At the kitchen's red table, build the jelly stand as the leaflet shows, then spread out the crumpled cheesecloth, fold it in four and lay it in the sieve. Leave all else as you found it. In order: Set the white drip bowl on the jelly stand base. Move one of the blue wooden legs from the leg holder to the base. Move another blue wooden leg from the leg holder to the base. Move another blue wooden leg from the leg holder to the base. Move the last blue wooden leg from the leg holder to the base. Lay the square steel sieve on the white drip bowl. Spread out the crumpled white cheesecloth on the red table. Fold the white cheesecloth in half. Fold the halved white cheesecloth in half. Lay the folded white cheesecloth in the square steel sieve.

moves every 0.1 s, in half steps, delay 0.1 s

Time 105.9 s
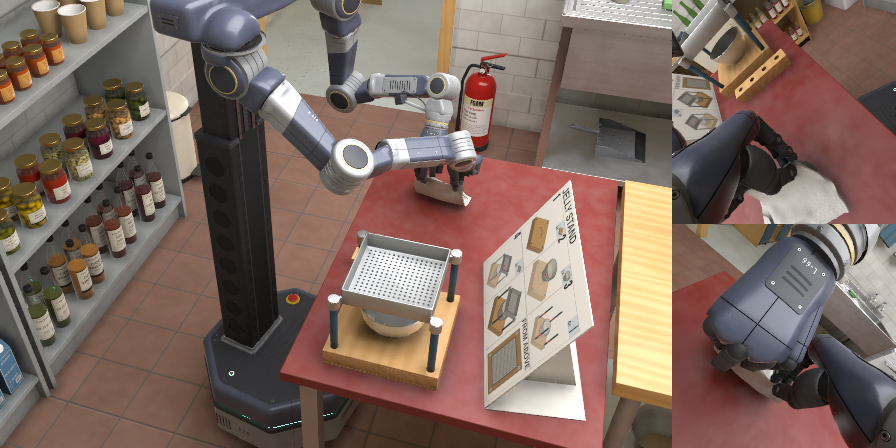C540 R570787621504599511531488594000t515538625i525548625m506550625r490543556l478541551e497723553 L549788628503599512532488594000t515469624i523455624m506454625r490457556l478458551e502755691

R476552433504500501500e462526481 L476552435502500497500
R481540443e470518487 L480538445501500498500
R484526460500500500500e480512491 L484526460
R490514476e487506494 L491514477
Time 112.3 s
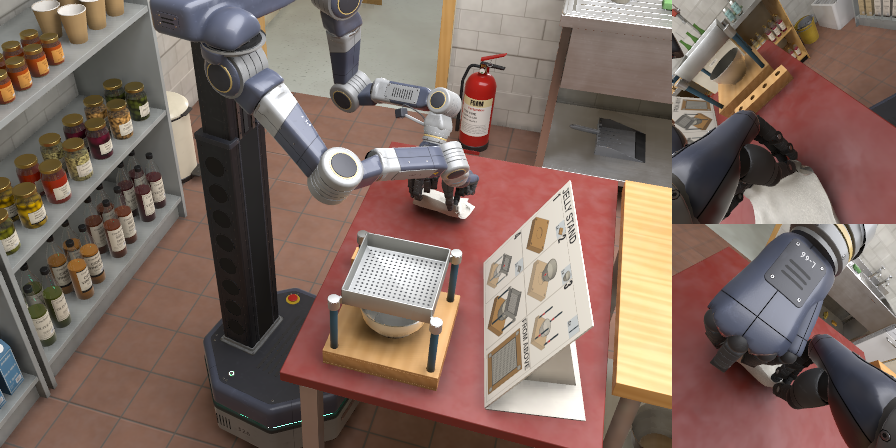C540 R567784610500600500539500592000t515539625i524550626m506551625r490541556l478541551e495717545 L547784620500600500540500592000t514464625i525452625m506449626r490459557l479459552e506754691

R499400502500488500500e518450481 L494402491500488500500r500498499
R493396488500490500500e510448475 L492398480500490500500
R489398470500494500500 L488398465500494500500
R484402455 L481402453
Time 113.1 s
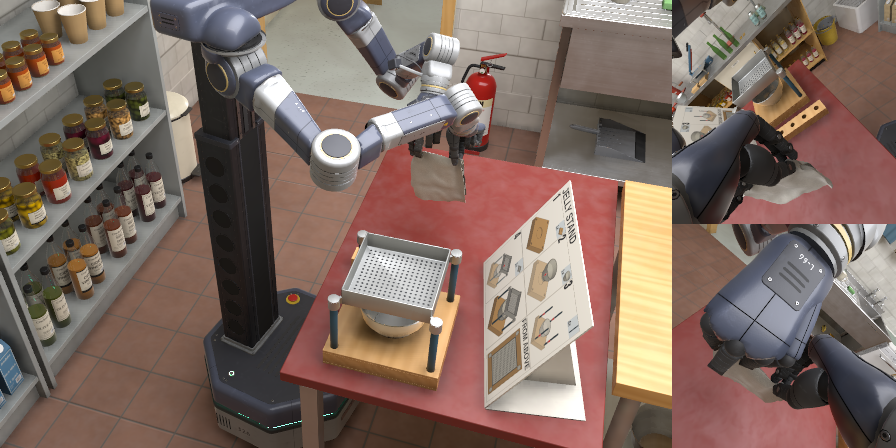C540 R563742597501600500532500595000t515539625i524550626m506551625r490543556l478542551e492697530 L542742605501600500532499595000t514464625i525452625m506449626r490457556l478458551e544737684

R471426425 L471426425
R470436416 L470436416
R470448409e457480468 L468448408
R469460404e457480471 L466460404
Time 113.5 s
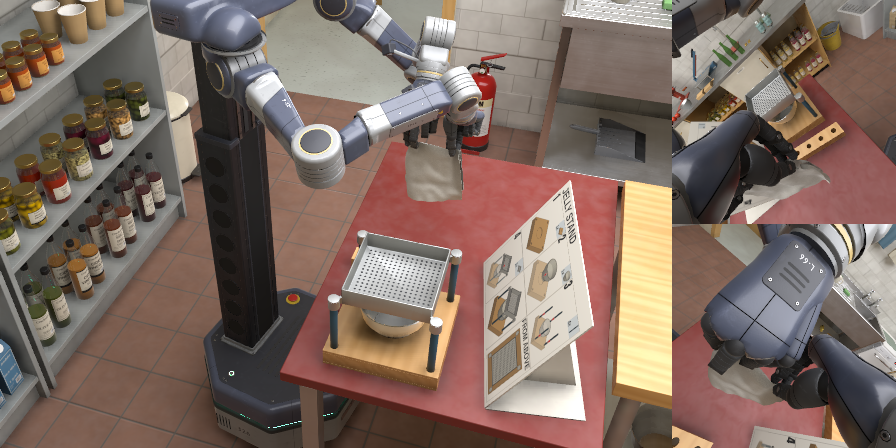C540 R558726580501600500531500595000t515539625i524550626m506551625r490543556l478542551e483692523 L536727587500600500532500595000t514464625i525452625m506449626r490457556l478458551e555724665

R467470400e453486473 L467472403
R467478400e457492478 L468480401
R467484400e459496482 L467484400
R467486400e462490484 L467486400
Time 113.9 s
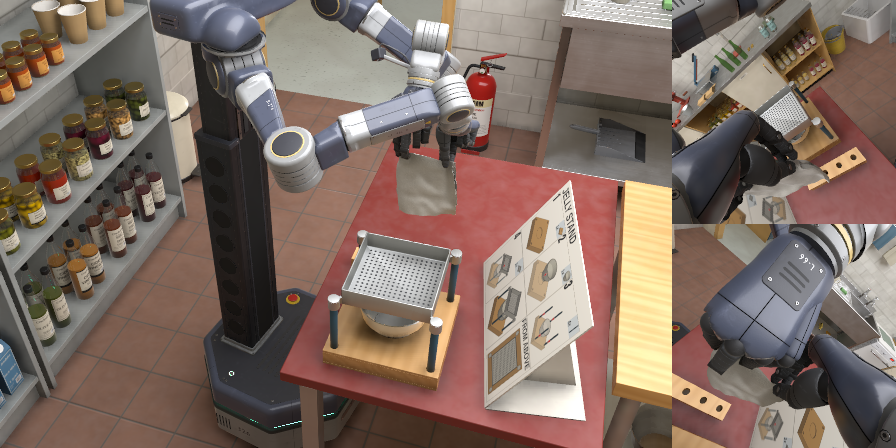C540 R551720557501600500531500595000t515539625i524550626m506551625r490543556l478542551e472690517 L529721565500600501532499595000t514464625i525452625m506449626r490457556l478458551e555713646

R467486400e470486487 L467488400
R467490403e475488490 L469494404
R469508414e480500494 L472512413496500499500
R475530427e485510497 L477534427493498500500
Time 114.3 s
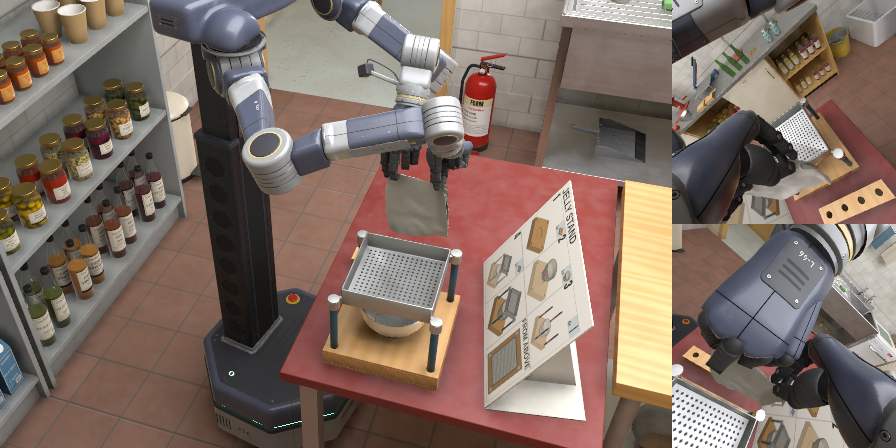C540 R544719534501600500531500595000t515539625i524550626m506551625r490543556l478542551e465688515 L522719542500600501532499595000t514464625i525452625m506449626r490457556l478458551e548705630

R481552446e488518499 L484554448492498502500
R487562459 L489568463492500502500
R487564462 L490570464492500502500
R483560457 L488568458
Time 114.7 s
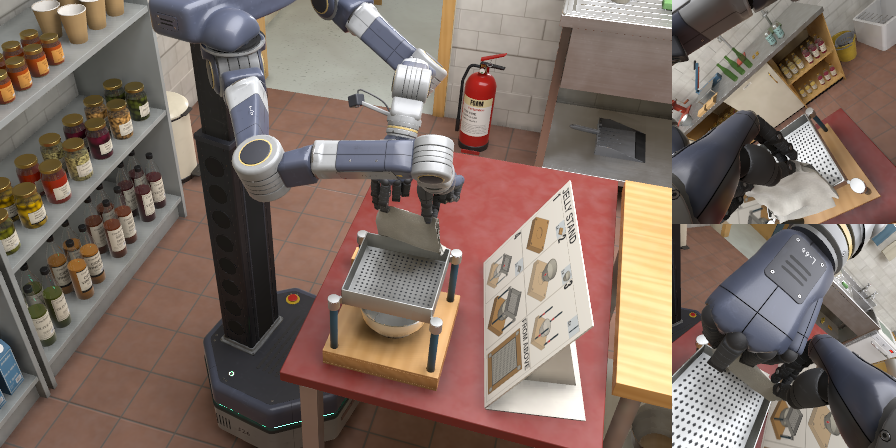C540 R540730522500600500531500595000t515539625i524550626m506551625r490543556l478542551e463694515 L518730529498600496531505595000t514464625i525452625m506449626r490457556l478458551e542709626

R481558453 L486566454496500499500
R481558450 L486564454496500499500
R482558452 L487562455494500501500
R484556455e515508506 L488562458494500501500
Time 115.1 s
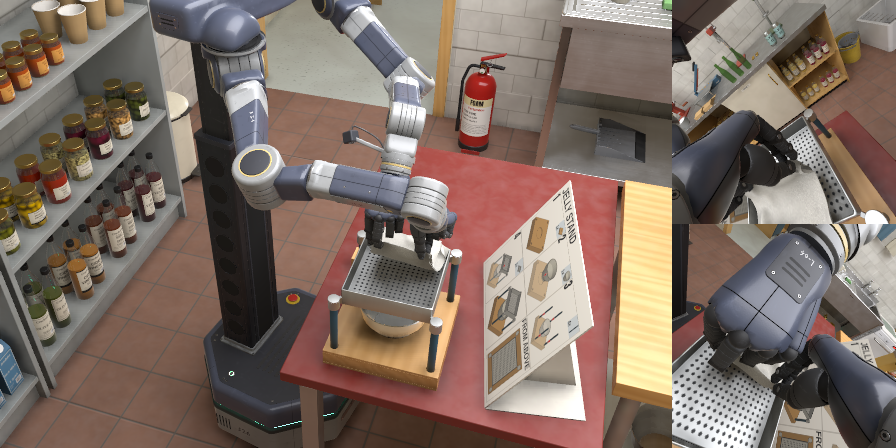C540 R536742512500600500531500595000t515539625i524550626m506551625r490543556l478542551e462697515 L515742520497600493531507595000t514464625i525452625m506449626r490457556l478458551e535710622

R485552461e518504505 L489560463496500499500
R488546465 L490554469
R489538473 L492544476
R491526484 L496532485
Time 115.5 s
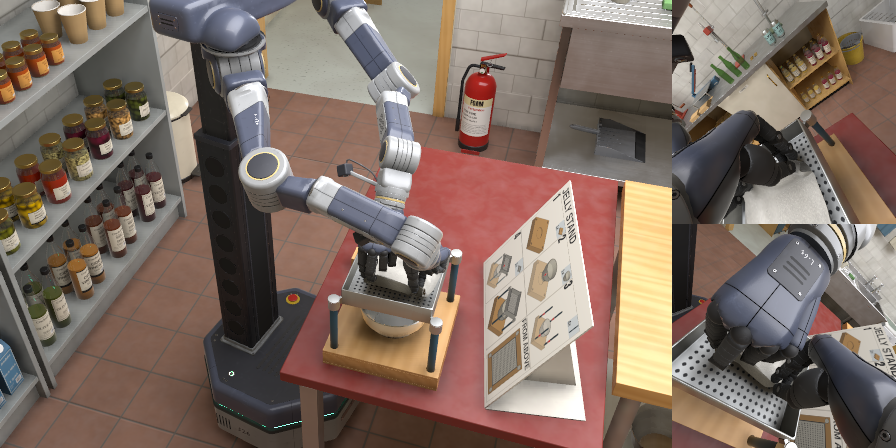C540 R533754502500600500531500595000t515539625i524550626m506551625r490543556l478542551e465699517 L511754510497600491531509595000t514464625i525452625m506449626r490457556l478458551e526709616

R496512495 L499518497
hold
hold
hold
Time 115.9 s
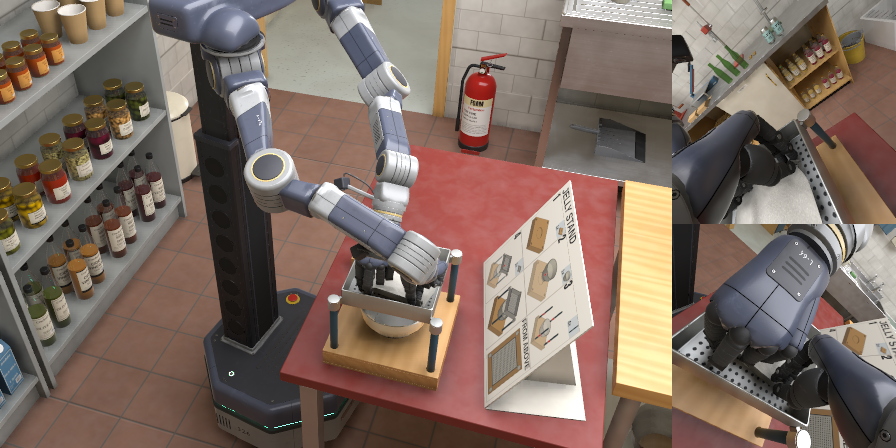C540 R533758500500600500531500595000t515539625i524550626m506551625r490543556l478542551e467700517 L511758507497600491531510594000t514464625i525452625m506449626r490457556l478458551e522708614

hold
hold
R498498506 L503500507
hold
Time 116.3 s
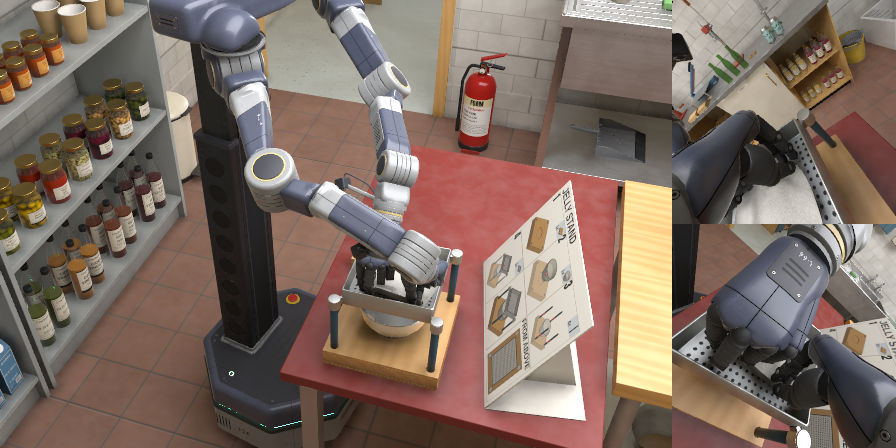C540 R533758500500600500531500595000t515539625i524550626m506551625r490543556l478542551e466700517 L511758507497600491531510595000t514464625i525452625m506450626r490457556l478458551e522708614

hold
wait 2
R498496503 L498498506
R498494503t501511496i498496498m500498498r499500501l500500501 L499496504t502488496i498504499m500504497r500500501l500500501
R499492504t501500498i499506500m500506500r500497503l501499504 L499494504t501498498i499494501m500495499r500500503l501502504
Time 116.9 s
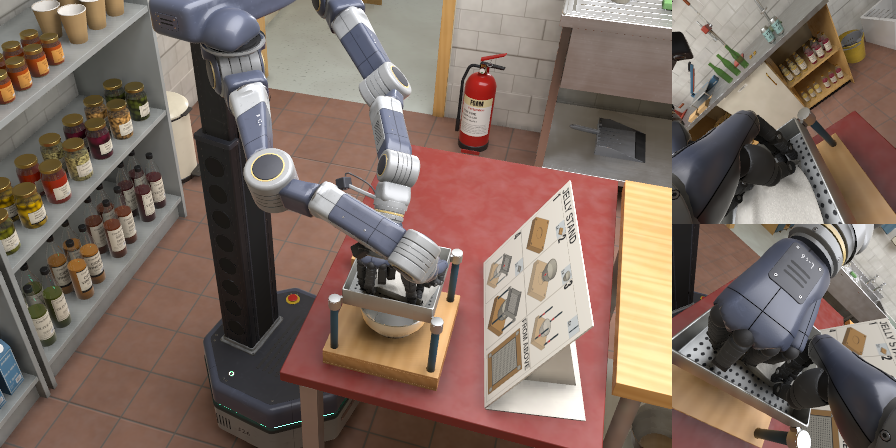C540 R533758500500600500531500595000t515539625i524550626m506551625r490543556l478542551e466700517 L511758508497600491531510595000t514464625i525452625m506450626r490457556l478458551e523708614

R499492504t500491500i501513501m500514501r500498508l501498507 L498490506t501507499i500486501m500486500r500501506l501502506
R498484503t500488500i500515500m500514501r500498508l500499504 L498482506t501510499i499487500m500485500r500502508l501502506
R497474505t500488501i500512500m500510501 L499474504i500486500r500502506l500501504
R498466506t500494500i499506499l500500502 L499468504i499493500
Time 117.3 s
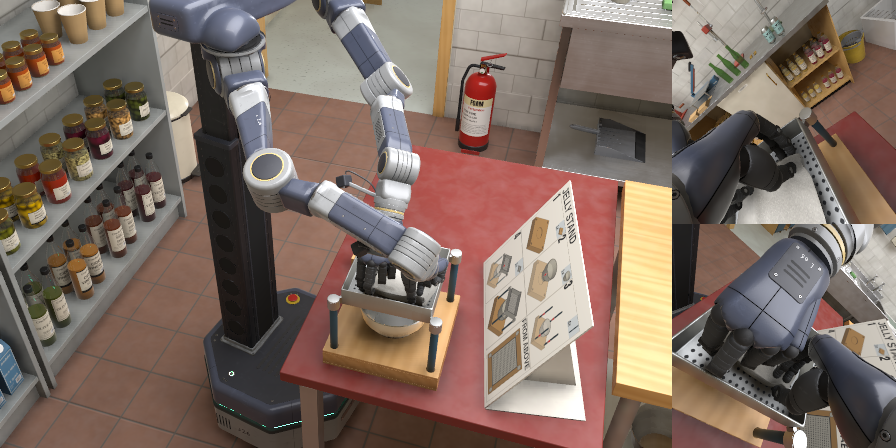C540 R533756500500600500531500595014t515533624i524561626m506563625r490540563l479540557e466700517 L511757508497600491531510595014t515468624i524441626m506438625r490458562l479460557e523708614

R499466504t500498500r500500502l500500502 L498464503m500499500r500500502l500500501
R498468503 L499468504r500500501l500500501
R498474503l501500501 L499474504
R498484503 L499484504
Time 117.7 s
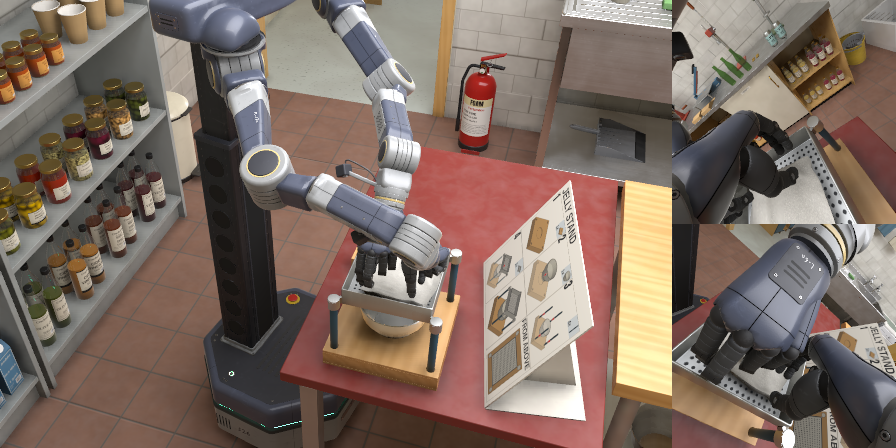C540 R533749500500600500531500595025t515527624i523567625m506566626r490540566l478540559e465697516 L512750508497600491531510595025t515473624i523434626m506433625r490459566l479461559e525706614

R499494504l501499501
hold
hold
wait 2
L497498505
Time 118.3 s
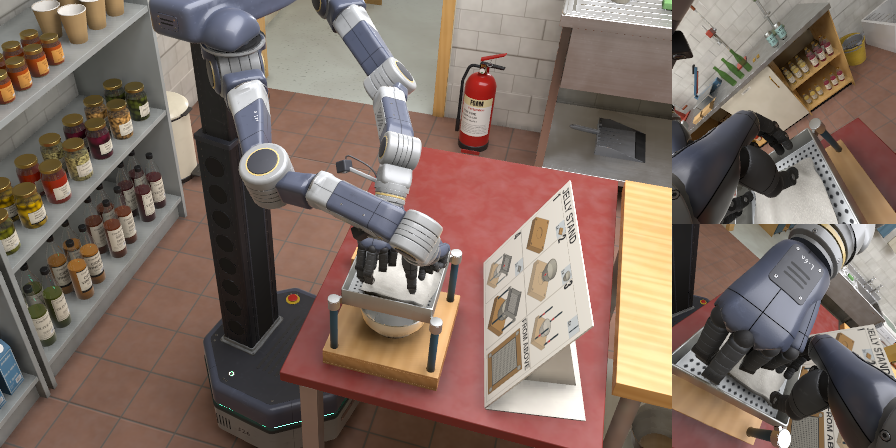C540 R533748500500600500531500595025t515527624i523567625m506566626r490540567l479539560e465697516 L512748507497600491531510595025t515473624i523434626m506433625r490459566l478461559e525705614

L497496505
hold
hold
hold
R498482503 L498480506
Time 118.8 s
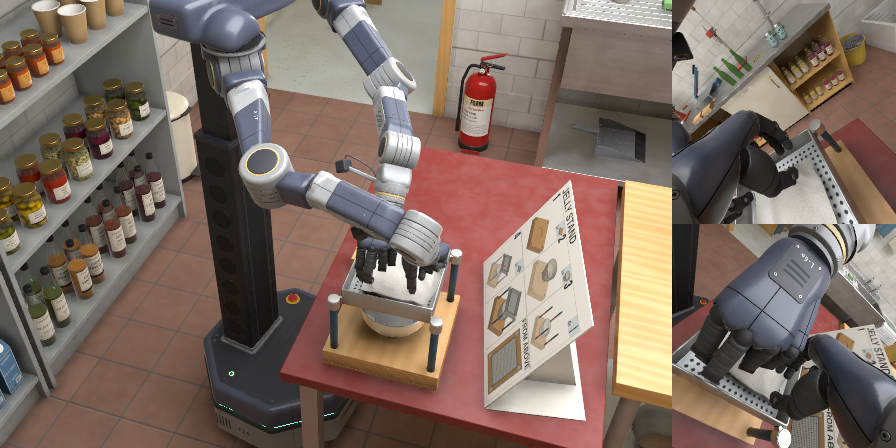C540 R533748500500600500531500595025t515527624i523567625m506566626r490540567l479539560e465697516 L511748508497600491531510595025t515473624i523434626m506433625r490459566l478461559e525705614

R496466502 L500460510e515484503
R490448493500504500500e496472495 L506444526500496500500
R481440482500510500500e487464491 L516438547500490500500
R468446466500520500500 L527452574503486499500
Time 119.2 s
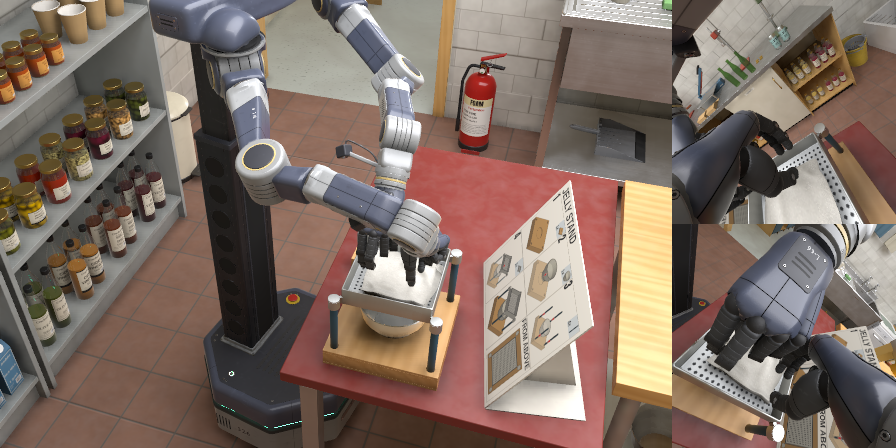C540 R531738497500600500534500594025t515527624i523567625m506567626r490540567l479539560e463691514 L513737512498599490528510596025t515473624i523434626m506433625r490459566l478461560e532705618

R455458450500528500500 L537472595506482499500
R447468440500532500500 L539482602506480502500
R445474438500534500500 L538486604506480502500
R449478443500532500500 L538488604507480500500e544524566
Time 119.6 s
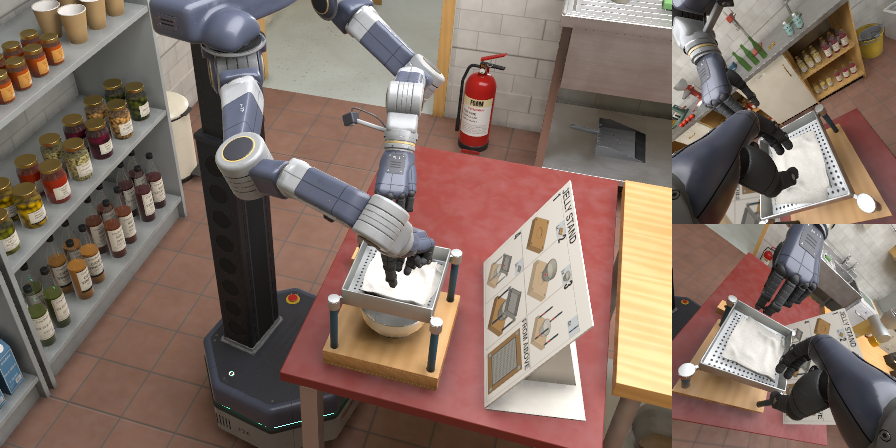C540 R520731484500600500555500583025t515527624i523567625m506567626r490540567l479539560e454688512 L521732533499600493514507599025t515473624i523434626m506433625r490459566l478461560e545713632

R456482451498526499500 L538488604507480500500
R467486463498520499500 L540486605507480500500
R477490477500514500500 L541486603507480500500
R488494492 L538488594507482500500
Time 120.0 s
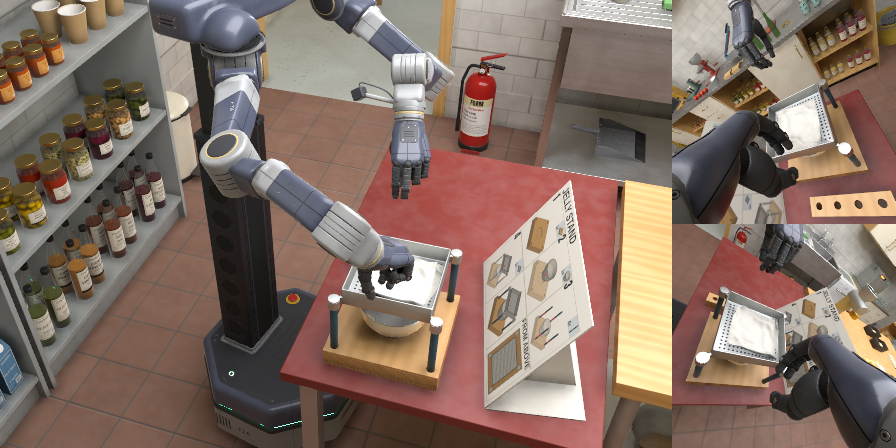C540 R513728475501600500568499573025t515527624i523567625m506567626r490540567l479539560e450686512 L530729556500600497498503600025t515473624i523434626m506433625r490459566l478461560e552719647

R496498499 L533490583506486499500e518510548
L525492563506488499500e515504539
L515494542504492501500
L507496522
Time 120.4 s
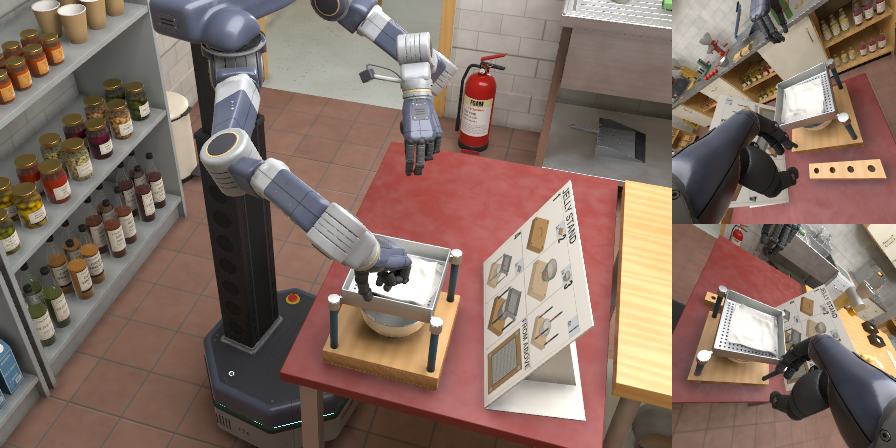C540 R512727475501600500568500573025t515527624i523567625m506567626r490540567l479539560e450686512 L535728569500600499489501599025t515473624i523434626m506433625r490459566l478461560e555720655

hold
L499500504
hold
hold
hold
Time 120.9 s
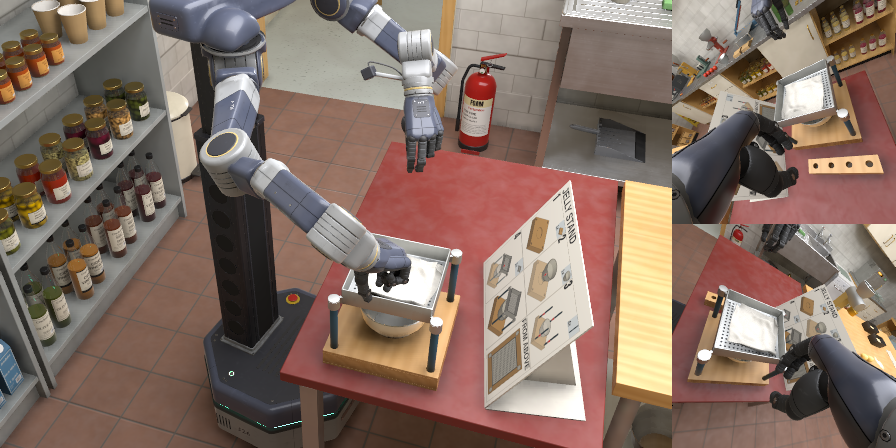C540 R512728474501600500568500573025t515527624i523567625m506567626r490540567l479539560e450686512 L536728570500600500489500599025t515473624i523434626m506433625r490459566l478461560e555721657

R498496506
R500496507
L499498502
hold
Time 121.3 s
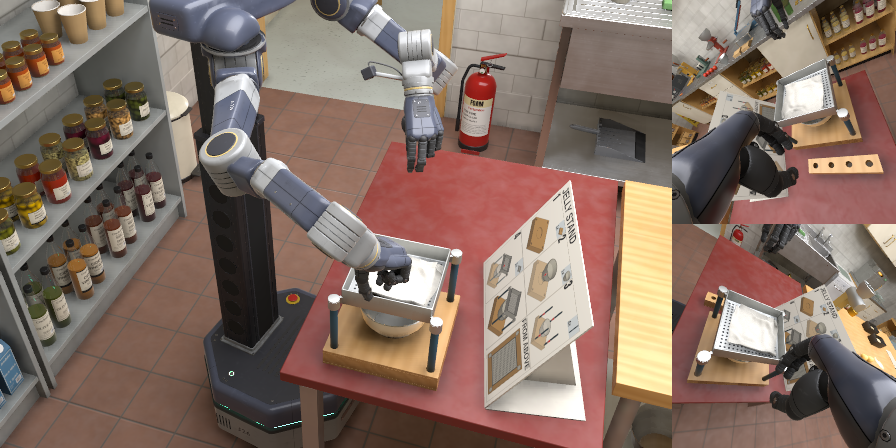C540 R513727475501600500568500573025t515527624i523567625m506567626r490540567l479539560e450686512 L536728570500600500489500599025t515473624i523434626m506433625r490459566l478461560e555721657

hold
hold
hold
hold
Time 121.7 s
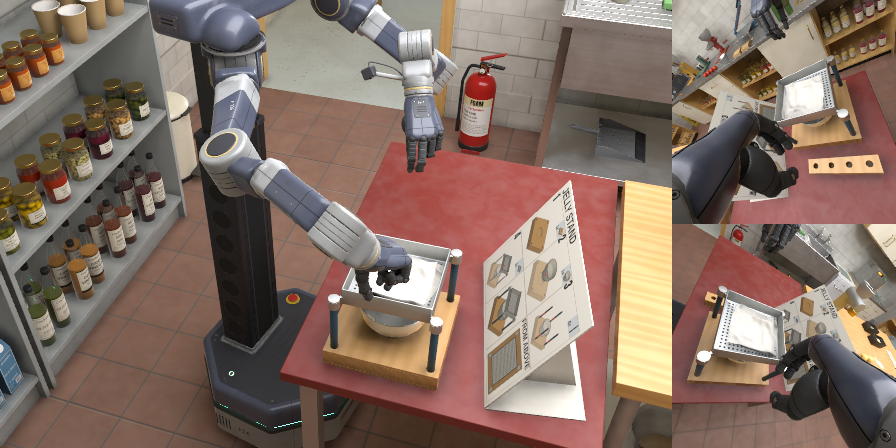C540 R513727475501600500568500573025t515527624i523567625m506567626r490540567l479539560e450686512 L536728570500600500489500599025t515473624i523434626m506433625r490459566l478461560e555721657

hold
hold
hold
hold
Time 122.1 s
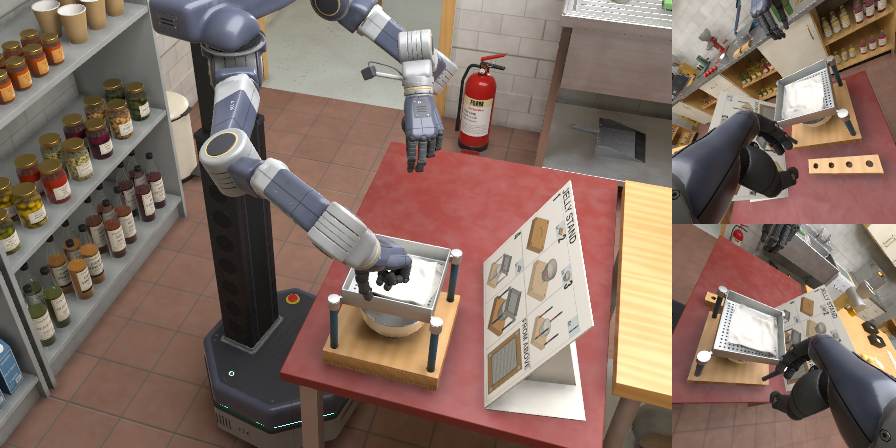C540 R513727475501600500568500573025t515527624i523567625m506567626r490540567l479539560e450686512 L536728570500600500489500599025t515473624i523434626m506433625r490459566l478461560e555721657

done
